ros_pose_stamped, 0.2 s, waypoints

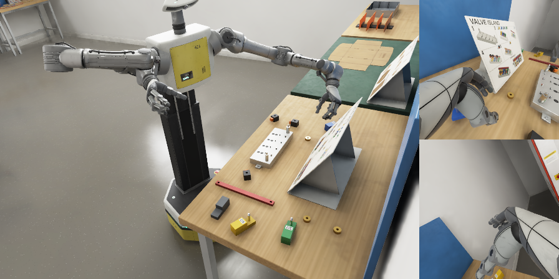R 529 -323 434, 85 42 -31, 48 -86 17, 104, tips 9 -10 133, 25 112 135, 7 113 135, -11 113 131. L 614 418 91, -16 -57 -80, -96 27 0, 47, tips 13 -19 134, 25 -83 136, 7 -83 135, -11 -43 71. Base. Camera 1422 -748 935, -70 43 -57, 58 81 -11
right_pose: {position: {x: 0.5290, y: -0.3234, z: 0.4343}, orientation: {x: -0.768, y: -0.253, z: -0.583, w: 0.080}}
right_gripper: {position: 0.1037}
right_thumb: {thumb_x: 0.0088, thumb_y: -0.0099, thumb_z: 0.1331}
right_index: {index_x: 0.0249, index_y: 0.1122, index_z: 0.1349}
right_middle: {middle_x: 0.0065, middle_y: 0.1127, middle_z: 0.1353}
right_ring: {ring_x: -0.0114, ring_y: 0.1131, ring_z: 0.1314}
left_pose: {position: {x: 0.6144, y: 0.4181, z: 0.0906}, orientation: {x: 0.576, y: -0.755, z: 0.190, w: 0.250}}
left_gripper: {position: 0.0473}
left_thumb: {thumb_x: 0.0135, thumb_y: -0.0194, thumb_z: 0.1338}
left_index: {index_x: 0.0255, index_y: -0.0830, index_z: 0.1355}
left_middle: {middle_x: 0.0066, middle_y: -0.0828, middle_z: 0.1355}
left_ring: {ring_x: -0.0113, ring_y: -0.0432, ring_z: 0.0713}
base: {forward: 0.0000, left: 0.0000, turn_left: 0.000}

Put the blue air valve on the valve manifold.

right_pose: {position: {x: 0.5293, y: -0.3234, z: 0.4342}, orientation: {x: -0.767, y: -0.253, z: -0.584, w: 0.080}}
left_pose: {position: {x: 0.6585, y: 0.4586, z: 0.0937}, orientation: {x: 0.596, y: -0.790, z: 0.088, w: 0.114}}
left_gripper: {position: 0.0474}
left_thumb: {thumb_x: 0.0136, thumb_y: -0.0193, thumb_z: 0.1338}
left_index: {index_x: 0.0255, index_y: -0.0831, index_z: 0.1355}
left_middle: {middle_x: 0.0064, middle_y: -0.0826, middle_z: 0.1358}
left_ring: {ring_x: -0.0113, ring_y: -0.0431, ring_z: 0.0713}
